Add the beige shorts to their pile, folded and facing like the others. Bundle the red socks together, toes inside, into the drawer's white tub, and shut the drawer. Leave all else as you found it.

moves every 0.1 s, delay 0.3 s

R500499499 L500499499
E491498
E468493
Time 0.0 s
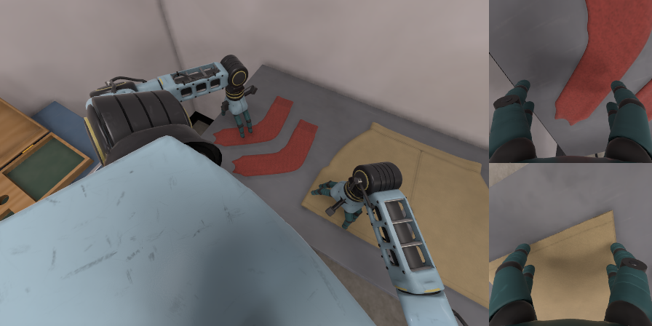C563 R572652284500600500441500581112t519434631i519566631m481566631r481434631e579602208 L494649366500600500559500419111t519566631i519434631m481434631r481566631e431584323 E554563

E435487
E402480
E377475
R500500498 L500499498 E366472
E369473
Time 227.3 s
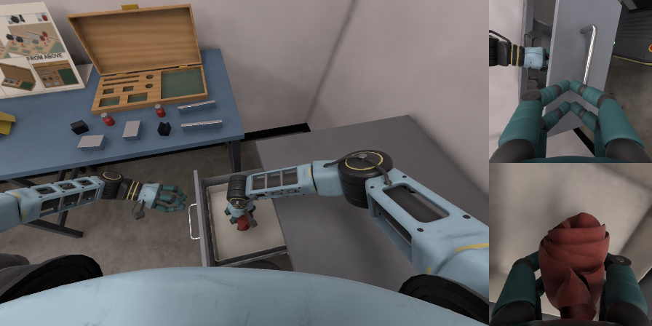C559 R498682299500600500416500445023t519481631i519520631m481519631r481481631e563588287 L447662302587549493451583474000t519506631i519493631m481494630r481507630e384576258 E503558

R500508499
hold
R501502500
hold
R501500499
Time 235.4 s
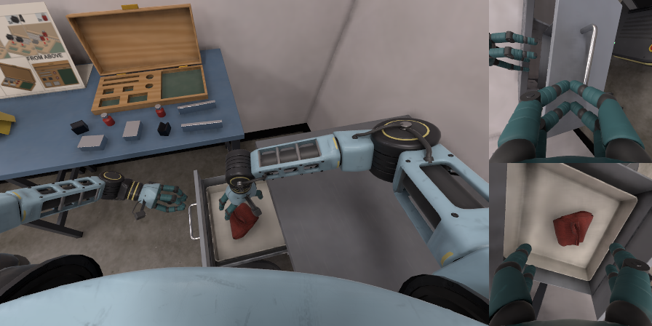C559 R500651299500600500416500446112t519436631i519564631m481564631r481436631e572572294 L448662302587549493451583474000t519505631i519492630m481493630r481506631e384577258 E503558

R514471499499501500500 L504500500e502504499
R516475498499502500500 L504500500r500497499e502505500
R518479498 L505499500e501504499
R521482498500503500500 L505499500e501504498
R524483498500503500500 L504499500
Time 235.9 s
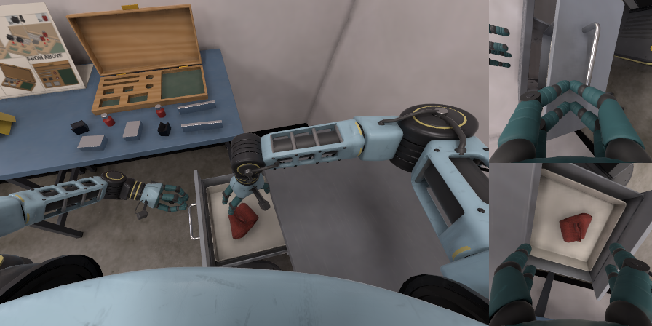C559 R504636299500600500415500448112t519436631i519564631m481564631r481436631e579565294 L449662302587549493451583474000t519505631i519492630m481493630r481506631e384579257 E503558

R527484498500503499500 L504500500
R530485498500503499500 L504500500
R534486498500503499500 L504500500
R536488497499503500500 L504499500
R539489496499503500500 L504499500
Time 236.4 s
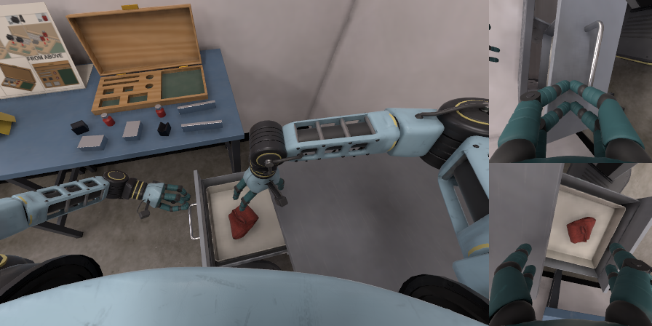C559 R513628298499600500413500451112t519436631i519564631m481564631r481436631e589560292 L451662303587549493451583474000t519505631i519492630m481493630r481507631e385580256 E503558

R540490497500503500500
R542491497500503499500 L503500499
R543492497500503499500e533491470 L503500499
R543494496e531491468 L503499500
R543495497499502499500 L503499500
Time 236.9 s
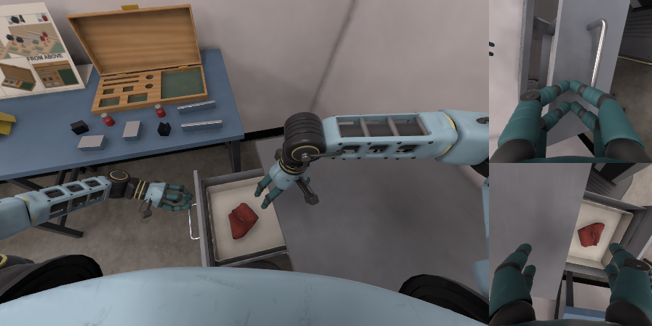C559 R529622297499600500411499455112t519436631i519564631m481564631r481436631e604556283 L452662303587549493451583474000t519505631i519492630m481493630r481507631e385580257 E503558

R542496497499502499500 L503499500
R540497497500503500500
R538498497 L502500500
R535499497500502499500 L502500499
R524499498
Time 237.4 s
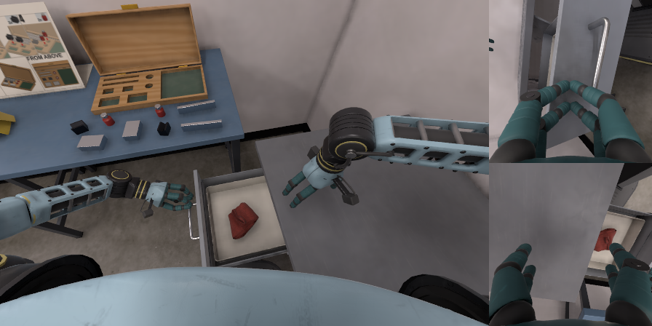C559 R548619297500600500409500458112t519436631i519564631m481564631r481436631e618553268 L453662303587549493451583474000t519505631i519492630m481493630r481507631e385580257 E503558

R512500498
R503500499
hold
hold
hold
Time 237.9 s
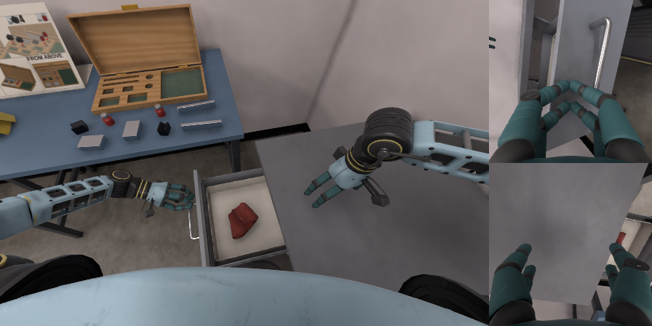C559 R560619296500600500408500461112t519436631i519564631m481564631r481436631e624553256 L453662304587549493451583474000t519505631i519492630m481493630r481507631e385581257 E503558

L506499501
L511499502
L515499503
L517499503
L520499503r500496498
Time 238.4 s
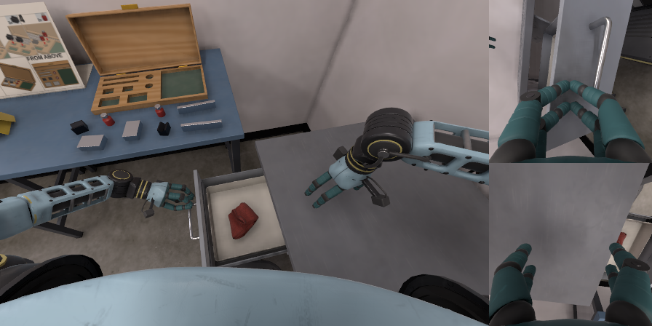C559 R560619296500600500408500461112t519436631i519564631m481564631r481436631e625553256 L454662304587549493451583474000t519505631i519492630m481493630r481507631e385581257 E503558

L521500504
L523500504
L523500504
L524500504
L525499504m500500501
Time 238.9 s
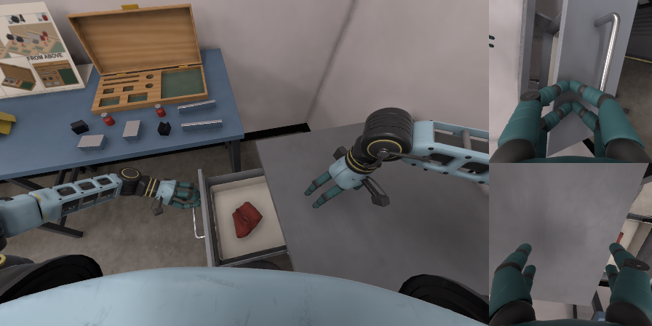C559 R560619296500600500408500461112t519436631i519564631m481564631r481436631e625553256 L462662306587549494451583474000t519505631i519492630m481496628r481509631e388583260 E503558

L526499505r500496498
L527499505
L527500505e512506512
L527500505m500498501e512505512
L527500505e513506512
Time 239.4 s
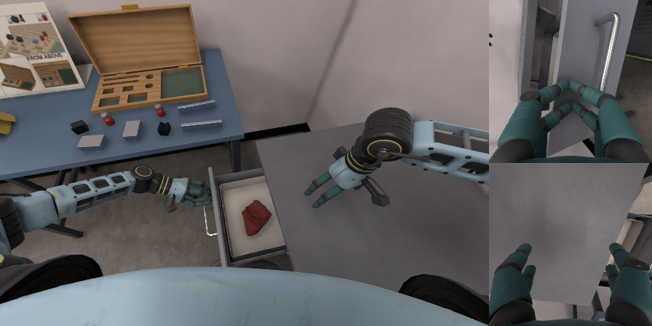C559 R560619296500600500408500461112t519436631i519564631m481564631r481436631e625553256 L471662308587549494451583474000t519505631i519492630m481497629r481509631e390586262 E503558

L527500505e513507512
L528499505
L528499505
L528499505r500496498
L527500505m500498501
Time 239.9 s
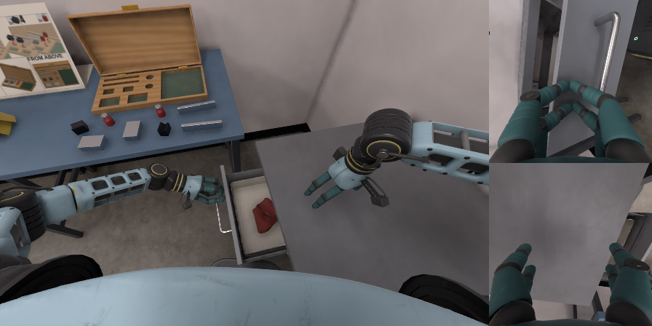C559 R560619296500600500408500461112t519436631i519564631m481564631r481436631e625553256 L482662310587549493451583474000t519505631i519492630m481497629r481509631e395589267 E503558

L527499505
L526499505
L526499505
L525499505m500497501e516504512
L524499505e516503512
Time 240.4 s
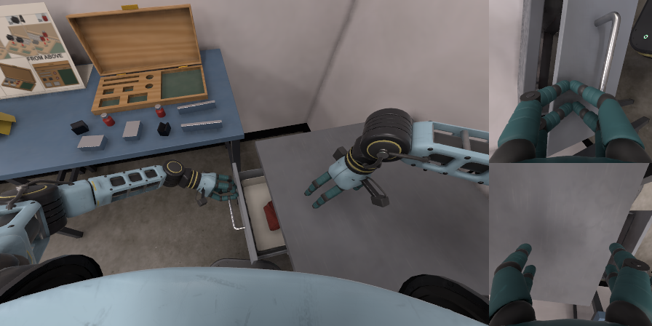C559 R560619296500600500408500461112t519436631i519564631m481564631r481436631e625553256 L493662313587549493451583474000t519505631i519492630m481497628r481510631e401592271 E503558

L524499504e516503511
L522500504e516504509
L522499504e516504509
L520499504t500499499e516503508
L519499504e515503508
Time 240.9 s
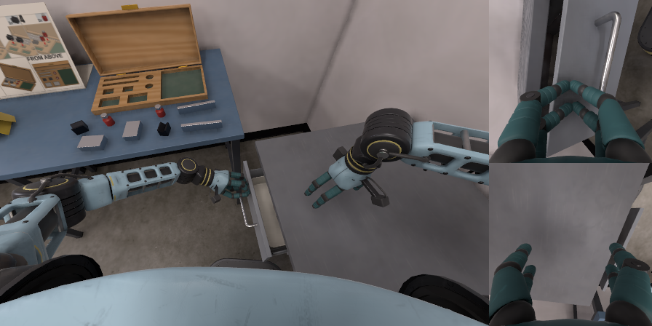C559 R560619296500600500408500461112t519436631i519564631m481564631r481436631e624553256 L504662315587549493451583474000t519505631i519492630m481497628r481509631e408594276 E503558

L518499503r500497499e514503507
L517499503t500498499e514503506
L514499502e512502505
L511499502e510502504
L508500501e507501503
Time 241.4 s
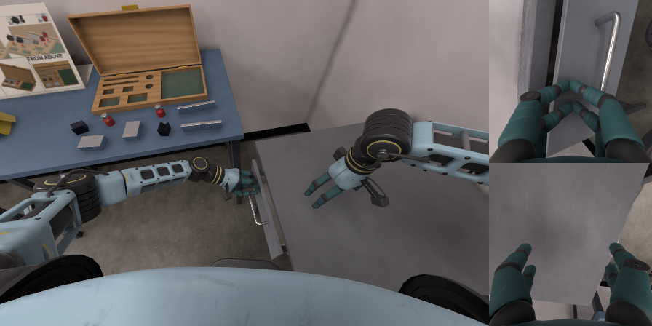C559 R560619296500600500408500461112t519436631i519564631m481564631r481436631e624553256 L512662317587549493451583474000t519506630i519493630m481497628r481509631e414595279 E503558

L507500501
L506500501
L505500500
L505500500
L504500500
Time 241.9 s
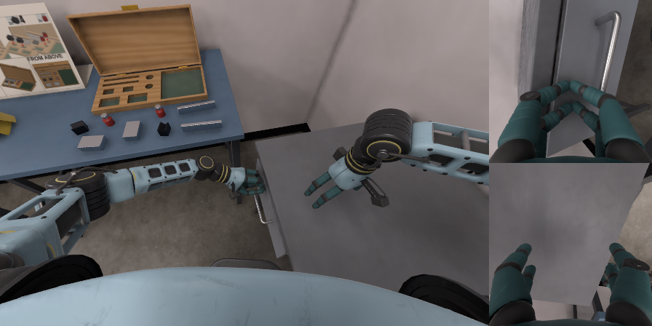C559 R560619296500600500408500461112t519436631i519564631m481564631r481436631e624553256 L516662318587549493451583474000t519506630i519493630m481497628r481510631e417596281 E503558

hold
hold
hold
L502500500
L503500500
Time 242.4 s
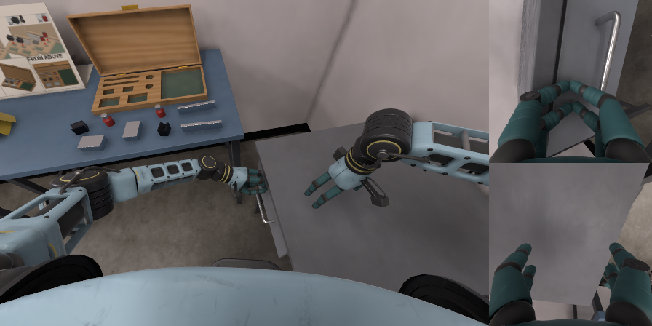C559 R560619296500600500408500461112t519436631i519564631m481564631r481436631e624553256 L518662318587549494451583474000t519506630i519493630m481497628r481510631e419596281 E503558

L504500500
L504500500
hold
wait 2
L498500498t500502500i500499500m500493503r500500499
L493499497t500517502i500483503m500478505r500515502
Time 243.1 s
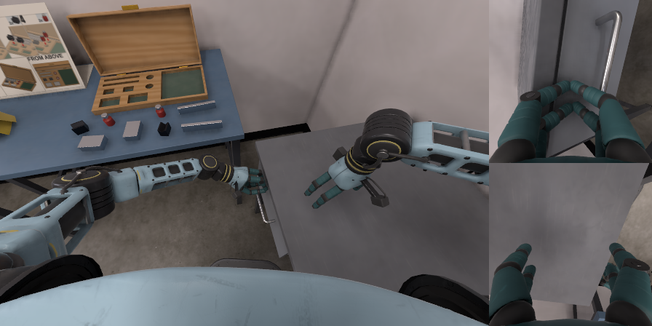C559 R560619296500600500408500461112t519436631i519564631m481564631r481436631e625553256 L519662319587549494451583474000t519506630i519493630m481498627r481510631e419596282 E503558

L488498495t500530502i500467502m500462504r500531501
L485497494t500535500i500465501m500460503r500534500
L484497494i500469498m500462500r500524498
L483496495i500473497m500468498r500511498
L483496495t500503499i500480496m500475497
L480495495i500497500m500480497
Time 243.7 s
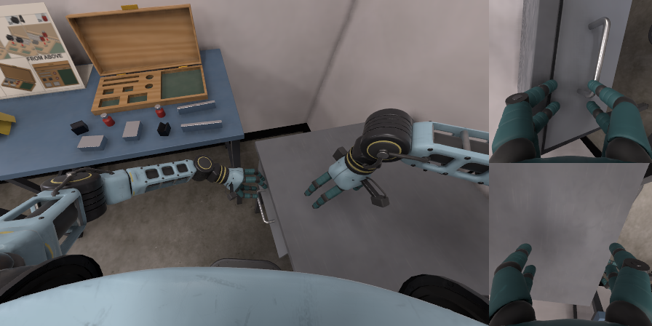C559 R560619296500600500408500461112t519436631i519564631m481564631r481436631e625553256 L514662317587549494451583474052t519538632i519470632m481470631r481538632e416595280 E503558

L478496495t500499500i500505501m500497500e484493495
L477495495i500508502m500509502r500499500
L478495496i500506501m500512502
L478494497
L478494497t500499500m500506500r500499500
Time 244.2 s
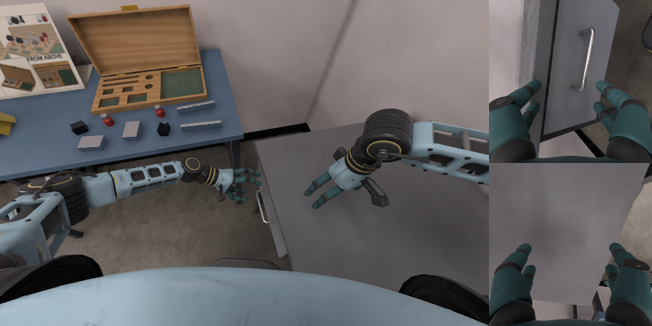C559 R560619296500600500408500461112t519436631i519564631m481564631r481436631e624553256 L505660315587549494451583474076t519544631i519452630m481445629r481545631e408593277 E503558

L479494497m500503500
L480493497i500501500
L481493498
L481493498
L483493498
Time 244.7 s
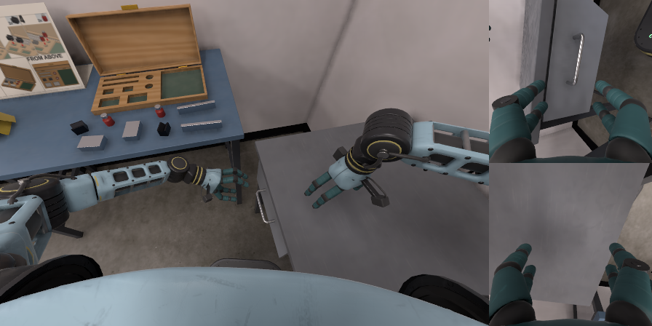C559 R560619296500600500408500461112t519436631i519564631m481564631r481436631e624553256 L496658314587549494451583474071t519543631i519456631m481456631r481544631e401590273 E503558

L485493499
L487494500
L492496499
hold
hold
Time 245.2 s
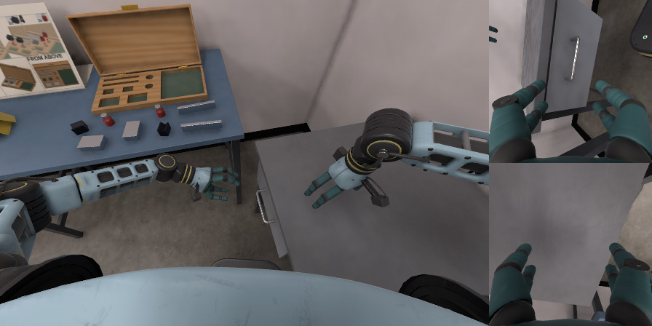C559 R560619296500600500408500461112t519436631i519564631m481564631r481436631e624553256 L488655314587549494451583474070t519543631i519456631m481457631r481544631e396587270 E503558

hold
E494498
E476494
E448486
E416478
E387469
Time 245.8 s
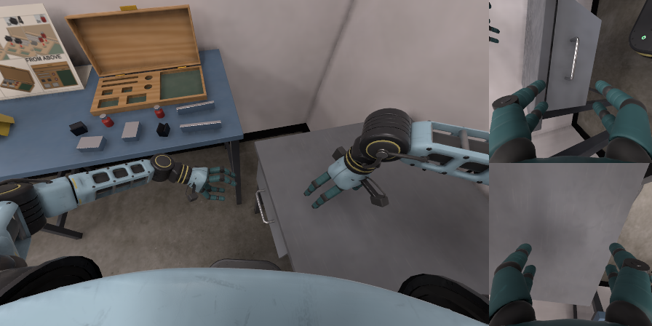C558 R559619297500600500408500460112t519436631i519564631m481564631r481436631e624553257 L486654313587549494451583473070t519543631i519456631m481457631r481544631e394586268 E502558

E364463
E347459
E339457
L500499499 E340457
E350459
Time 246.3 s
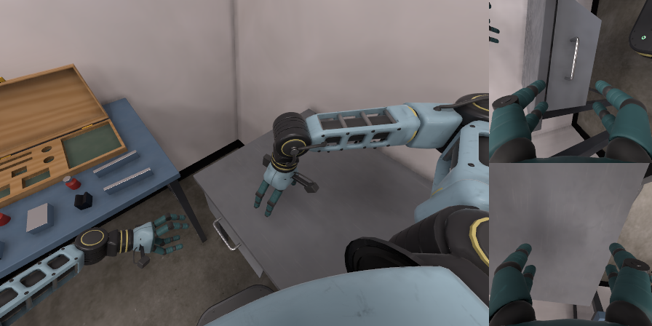C550 R517622314500600500441500419112t519436631i519564631m481564631r481436631e593556313 L445658292578549539471583453070t519543631i519456631m481457631r481544631e389590207 E472550

E369464
E394471
E426480
E458489
hold
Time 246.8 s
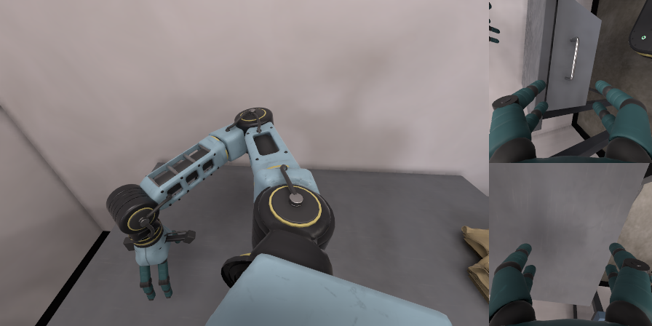C538 R448628296500600500518500402112t519436631i519564631m481564631r481436631e502562350 L415663228526549583514583446070t519543631i519456631m481457631r481544631e437595129 E426537

hold
hold
hold
hold
hold
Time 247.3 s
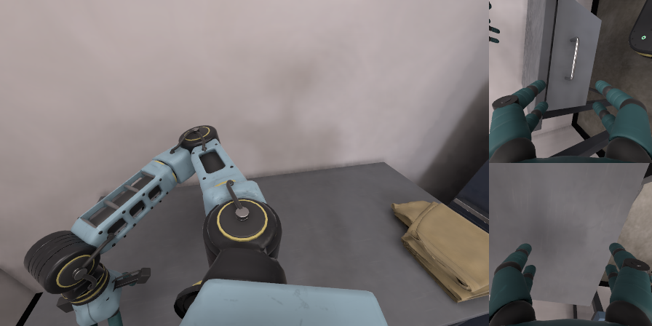C535 R435629284500600500537500407112t519436631i519564631m481564631r481436631e477563347 L415664211509549587525583450070t519543631i519456631m481457631r481544631e457597118 E414534

hold
hold
hold
hold
hold
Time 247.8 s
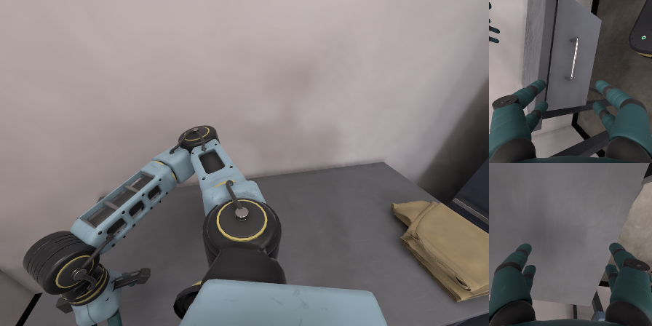C535 R435629284500600500537500407112t519436631i519564631m481564631r481436631e477563347 L415664211509549587525583450070t519543631i519456631m481457631r481544631e457597118 E414534

hold
hold
hold
hold
hold
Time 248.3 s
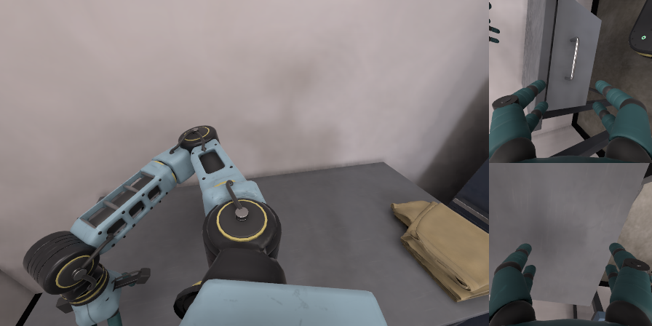C535 R435629284500600500537500407112t519436631i519564631m481564631r481436631e477563347 L415664211509549587525583450070t519543631i519456631m481457631r481544631e457597118 E414534

done
